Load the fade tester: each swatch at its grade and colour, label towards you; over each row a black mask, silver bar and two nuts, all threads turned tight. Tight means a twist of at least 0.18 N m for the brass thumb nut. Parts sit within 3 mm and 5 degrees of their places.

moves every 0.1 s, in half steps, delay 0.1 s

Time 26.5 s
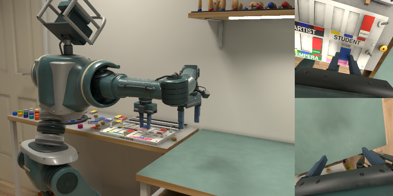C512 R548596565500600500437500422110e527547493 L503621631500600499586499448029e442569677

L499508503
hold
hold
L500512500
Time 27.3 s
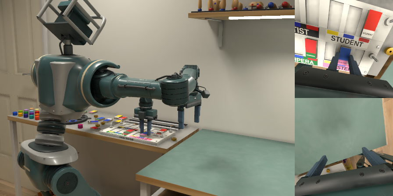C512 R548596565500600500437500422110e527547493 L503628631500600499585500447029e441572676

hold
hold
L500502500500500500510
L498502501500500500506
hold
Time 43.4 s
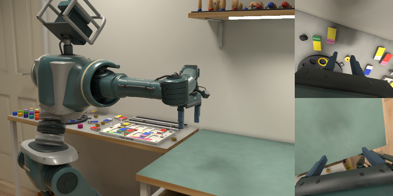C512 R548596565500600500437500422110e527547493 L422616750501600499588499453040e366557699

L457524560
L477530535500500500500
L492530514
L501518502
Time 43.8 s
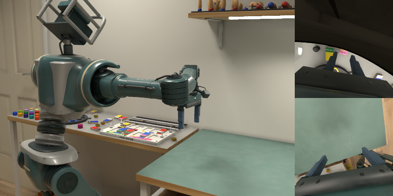C512 R548596565500600500437500422110e527547493 L414621762501600500589499454040e371558700

L502506499
hold
hold
L503520503
L505538507
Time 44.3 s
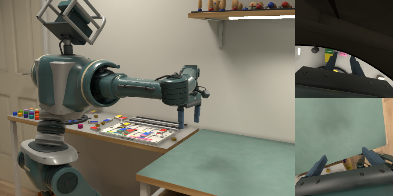C512 R548596565500600500437500422110e527547493 L414622762500600500589500454040e371559700

L505546507
L503538503502500499500
L500524500
L500512500500500500483
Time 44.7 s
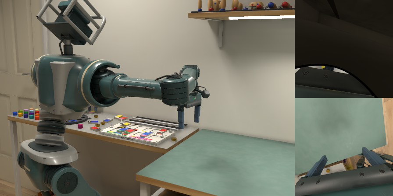C512 R548596565500600500437500422110e527547493 L415631763501600500589500454040e374563700

hold
hold
L500500500
L500496500
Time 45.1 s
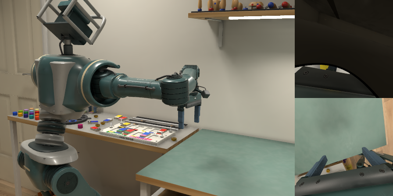C512 R548596565500600500437500422110e527547493 L415632763501600500589500454029e375563700

L500476500501500502491
L503452497
L511430483
L522422463
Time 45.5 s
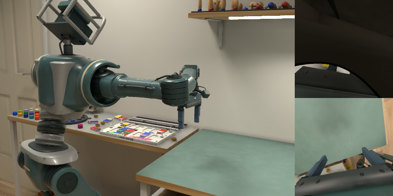C512 R548596565500600500437500422110e527547493 L416625762500600501589500454029e374562700

L541440435e463474493
L556466412
L563488398497502499500
L568498394
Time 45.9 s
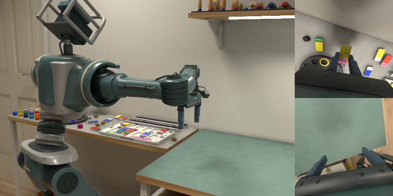C512 R548596565500600500437500422110e527547493 L425614747500600501589501453029e366557699

L569502391498502501500
L569502391500502500500
L571502391e526504507
L569502391498502501500e536500510
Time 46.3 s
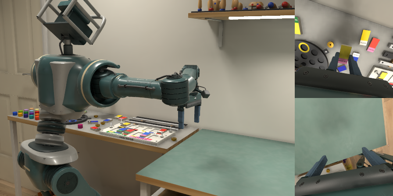C512 R548596565500600500437500422110e527547493 L439614723500600501588500452029e366558699

L569502391
L569502391
L569500391499502498500
L569500391
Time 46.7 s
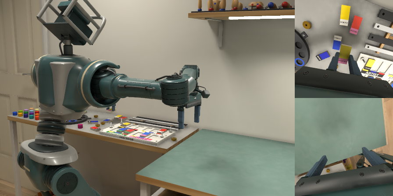C512 R548596565500600500437500422110e527547493 L453614700500600500587500451029e376559701

L568502394500502500500
L568502394498502501500
L569500391e597510490
L569500391499502498500e600506482
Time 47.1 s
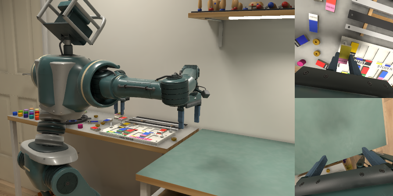C512 R548596565500600500437500422110e527547493 L468614676500600500587500450029e393563701

L569500391
L568500394500502500500
L567502392
L564504395
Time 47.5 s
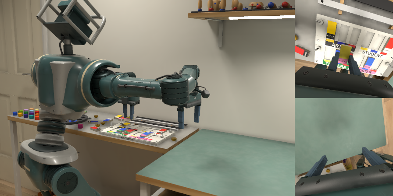C512 R548596565500600500437500422110e527547493 L482614653500600500586500449029e416565695

L553524415499502498500
L537544440e547520462
L520548469e522518479
L507538491
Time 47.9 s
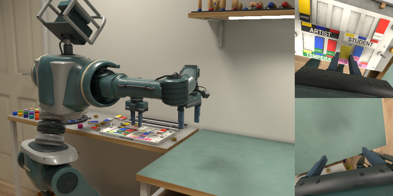C512 R548596565500600500437500422110e527547493 L492620636500600500585500448029e432569685

L500522500
hold
hold
hold
L501510502
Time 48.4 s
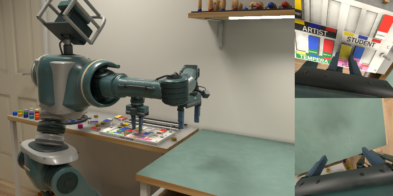C512 R548596565500600500437500422110e527547493 L492624636501600500585499448029e433571684

L501522502
L501524502498500501500
L500516500
L500508500
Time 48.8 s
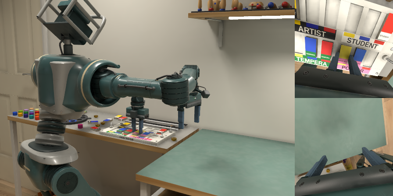C512 R548596565500600500437500422110e527547493 L492628636500600499585499448029e433572684

hold
hold
L500502500502500499510
L500502500502500499506
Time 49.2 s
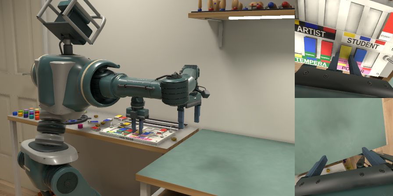C512 R548596565500600500437500422110e527547493 L492629636500600499585499448029e432573683

hold
hold
L500494500
L500476500
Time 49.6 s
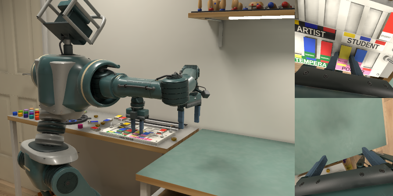C512 R548596565500600500437500422110e527547493 L492629636501600499585499448035e432573683

L498454505
L488440530
L479438562498498501505
L468460594498496501500
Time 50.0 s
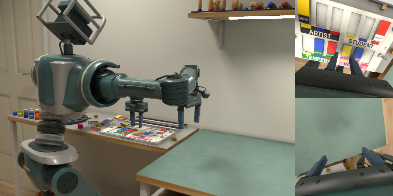C512 R548596565500600500437500422110e527547493 L491619640501600499585499448036e431569686

L461486614501494502500e422480548
L457500622501494502500e416484544
L457500620500496500500e417490535
L457498620500496500500e418492528
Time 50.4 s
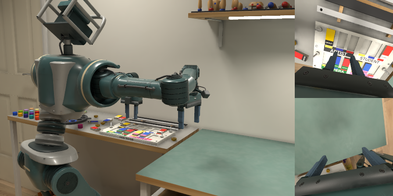C512 R548596565500600500437500422110e527547493 L483616665500600499587499451040e416565695

L456500623500494500500e429486521
L457502622502494499500
L457500622502496499500
L457498622500496500500
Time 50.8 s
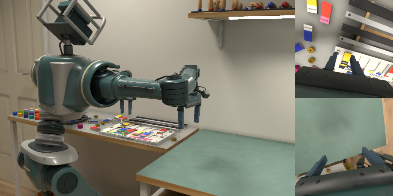C512 R548596565500600500437500422110e527547493 L474616691501600499589499455040e400563700

L457500622501494502500
L457500622503494501500
L458502617502494499500
L462510605e490492502
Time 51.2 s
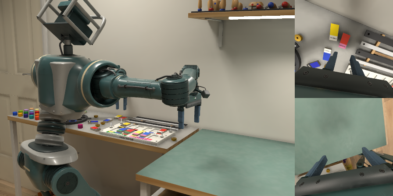C512 R548596565500600500437500422110e527547493 L465616717500600500591500458040e392561701

L469522585500496500500e500496500
L483530550
L494534517
L501522502
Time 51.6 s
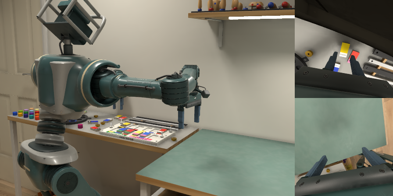C512 R548596565500600500437500422110e527547493 L460621732500600499592499460040e391561701

hold
hold
hold
L501520497
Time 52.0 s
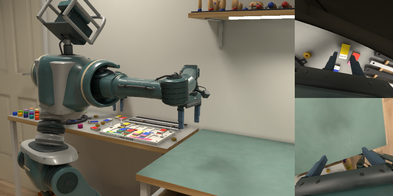C512 R548596565500600500437500422110e527547493 L460622732500600500592499460040e391562701

L501538497502502499500
L502544499
L500536500
L500524500
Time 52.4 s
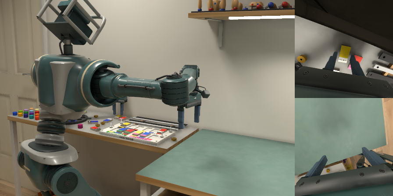C512 R548596565500600500437500422110e527547493 L460630732501600501591499459040e391565701

L500512500500500500483
L500504500
hold
hold
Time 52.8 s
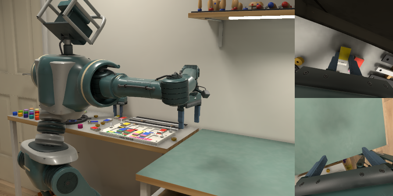C512 R548596565500600500437500422110e527547493 L460632732501600501591499459030e392566700

L500496500
L500478500
L503456497500500500492
L509434486
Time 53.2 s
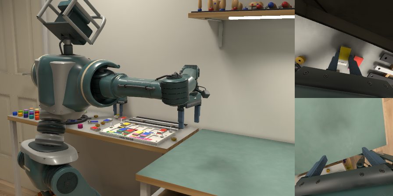C512 R548596565500600500437500422110e527547493 L460629732501600501591499459029e391565700

L520424469498502501500
L538438442e514474503
L552464418500504500500
L563484402500506500500
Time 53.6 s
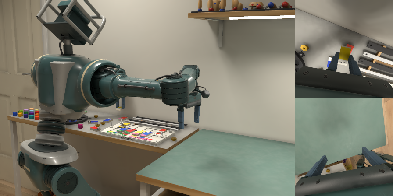C512 R548596565500600500437500422110e527547493 L466615723501600500591499458029e392560701

L566496399500506500500
L567500397498506501500
L565502397498506501500e560504487
L563502398500504500500e563504484
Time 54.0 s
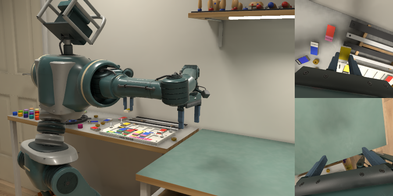C512 R548596565500600500437500422110e527547493 L479614701500600500589500454029e402561700

L566500399500504500500e571502479
L567500397500506500500
L567500397499506498500
L563502398499506498500
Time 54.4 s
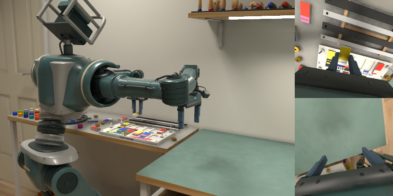C512 R548596565500600500437500422110e527547493 L493614679500600500587500451029e417562695

L561506403
L548526425500504500500
L533546448
L516548474
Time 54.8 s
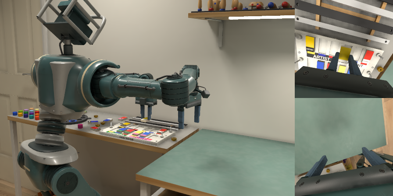C512 R548596565500600500437500422110e527547493 L504618660500600500585500448029e432565687

L505536491e504510494
L500520500
hold
hold
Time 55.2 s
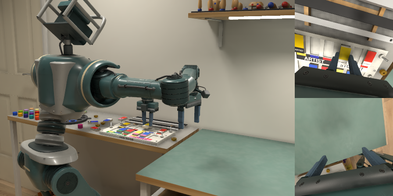C512 R548596565500600500437500422110e527547493 L506624658501600500585499448029e434567684

hold
L500510500
L501522502
L500524500
L500518500
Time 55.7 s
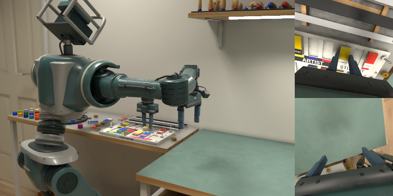C512 R548596565500600500437500422110e527547493 L506627658501600500585499448029e434569684

hold
hold
L500496500
L500492500
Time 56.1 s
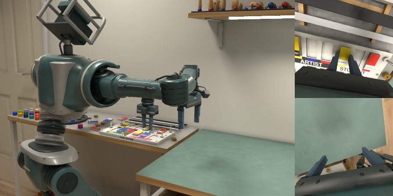C512 R548596565500600500437500422110e527547493 L506629658501600500585499448029e434570684

hold
hold
L500504500
L500508500
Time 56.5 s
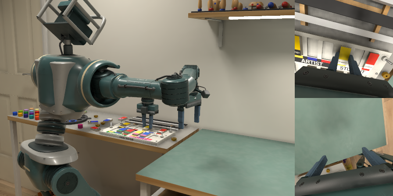C512 R548596565500600500437500422110e527547493 L506628658501600500585499448029e434569684

L500508500
L500506500
hold
hold
L500504500500500500510
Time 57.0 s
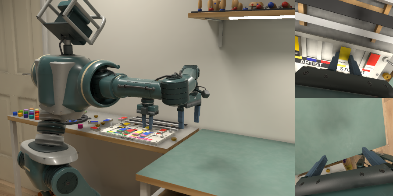C512 R548596565500600500437500422110e527547493 L506629658501600500585499448029e434570684

L500504500500500500506
hold
hold
L500488500
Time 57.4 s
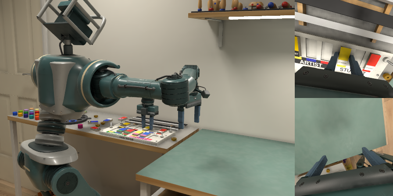C512 R548596565500600500437500422110e527547493 L506629658501600500585499448035e434570683

L500464500
L491442516
L476432542
L457448571500502500505
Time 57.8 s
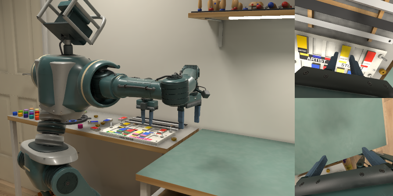C512 R548596565500600500437500422110e527547493 L504621661501600500585499448035e433567685

L444474593e432478546
L435494607
L432500612
L432500611
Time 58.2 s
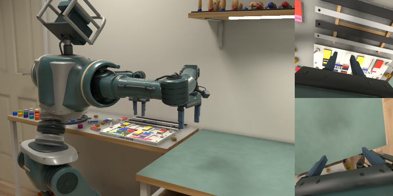C512 R548596565500600500437500422110e527547493 L492615681501600500585499447040e420563694

L432500611
L432500611
L432502612e441488514
L438508604e452490510
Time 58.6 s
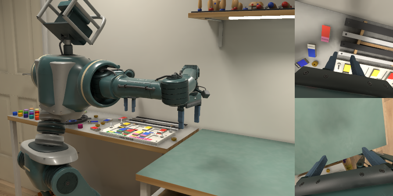C512 R548596565500600500437500422110e527547493 L478616705501600500585499447040e404562700

L447516589500502500500e464496506
L462528562
L482534531
L495528509
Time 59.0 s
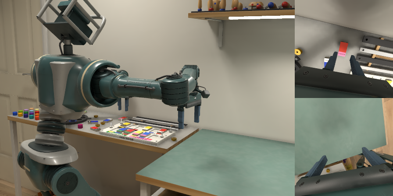C512 R548596565500600500437500422110e527547493 L468620722501600499584499446040e396561701

L500512500
hold
hold
hold
L500520500501498502500
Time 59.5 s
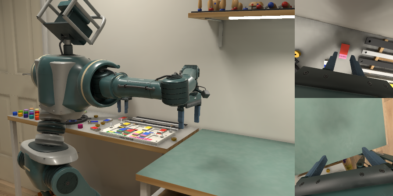C512 R548596565500600500437500422110e527547493 L468622722501600500584499446040e395563701

L502538499
L501544497500498500500
L500536500
L500524500
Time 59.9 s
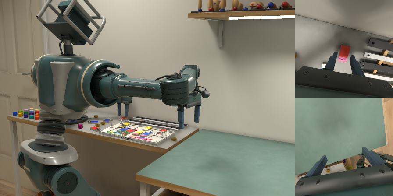C512 R548596565500600500437500422110e527547493 L468629722500600500585500447040e396565700

L502512499500500500483
L500504500
hold
hold
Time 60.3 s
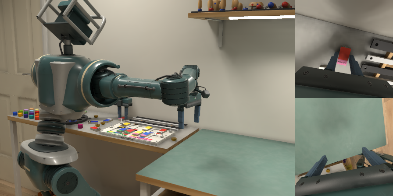C512 R548596565500600500437500422110e527547493 L468632722500600500585500448031e397567700

L500496500
L500476500
L502454495500500500491
L510430481
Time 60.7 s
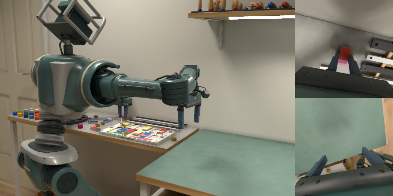C512 R548596565500600500437500422110e527547493 L468630722500600500585500448029e396566700

L519422460
L533440431e516474502
L545468405
L552488392
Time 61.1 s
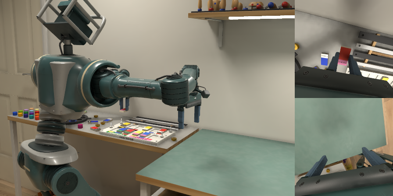C512 R548596565500600500437500422110e527547493 L472616713501600500585500448029e397561701

L554496386
L554500386
L554502386
L554502386e568506476
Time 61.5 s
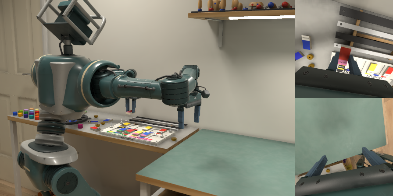C512 R548596565500600500437500422110e527547493 L483614689500600500585500448029e408562699

L554502385e575500471
L554500385
L554500386
L555500388
